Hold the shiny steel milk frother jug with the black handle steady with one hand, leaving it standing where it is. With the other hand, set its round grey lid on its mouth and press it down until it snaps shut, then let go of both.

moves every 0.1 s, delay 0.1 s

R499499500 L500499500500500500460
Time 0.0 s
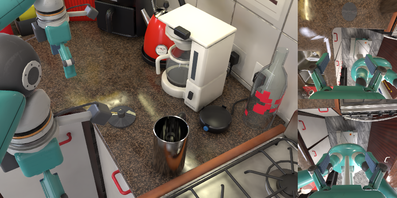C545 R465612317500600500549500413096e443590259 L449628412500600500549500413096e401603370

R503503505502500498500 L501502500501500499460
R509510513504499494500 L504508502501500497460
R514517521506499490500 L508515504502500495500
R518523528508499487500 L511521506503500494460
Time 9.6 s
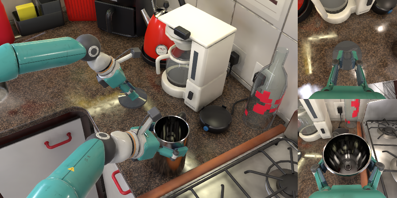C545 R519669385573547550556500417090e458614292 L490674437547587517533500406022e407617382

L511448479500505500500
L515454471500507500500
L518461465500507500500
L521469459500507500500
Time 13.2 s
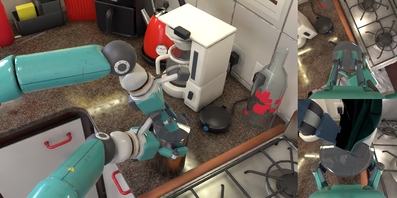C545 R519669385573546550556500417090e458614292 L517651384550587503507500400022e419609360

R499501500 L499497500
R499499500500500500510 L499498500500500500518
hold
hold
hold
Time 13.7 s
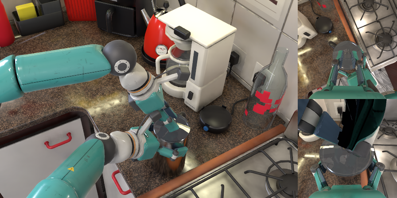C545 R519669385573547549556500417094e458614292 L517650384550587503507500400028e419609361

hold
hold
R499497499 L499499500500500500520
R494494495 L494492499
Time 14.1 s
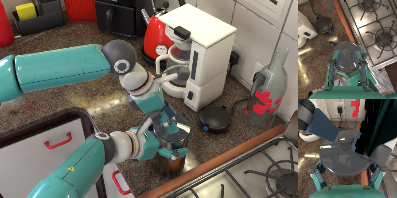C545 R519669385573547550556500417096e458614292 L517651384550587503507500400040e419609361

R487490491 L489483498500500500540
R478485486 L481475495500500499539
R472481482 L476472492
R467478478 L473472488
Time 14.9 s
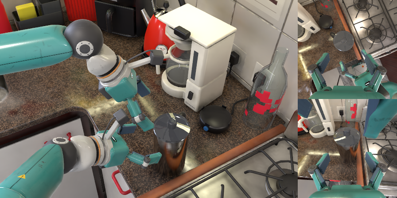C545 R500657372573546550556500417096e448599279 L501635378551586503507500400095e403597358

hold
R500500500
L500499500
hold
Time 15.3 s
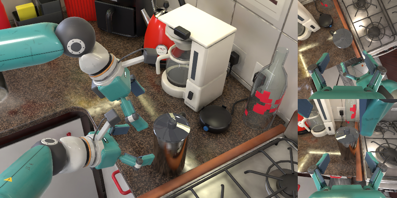C545 R497655370573547550556500417096e446598276 L499634377550586503507500400095e401596357

hold
R499498500
R499497500
hold
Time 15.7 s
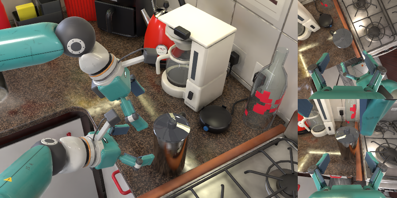C545 R497655370573547550556500417096e446598276 L499633377550586503507499400095e401596357

hold
hold
hold
hold
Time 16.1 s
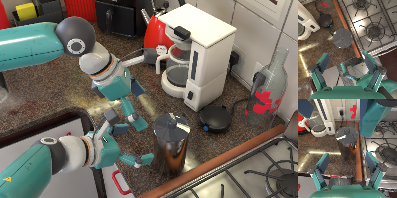C545 R497655370573547550556500417096e446597276 L499633377550586503507499400095e401596357

hold
hold
hold
hold
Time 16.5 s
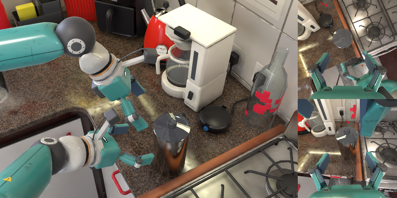C545 R497655370573547550556500417096e446597276 L499633377550586503507499400095e401596357

done
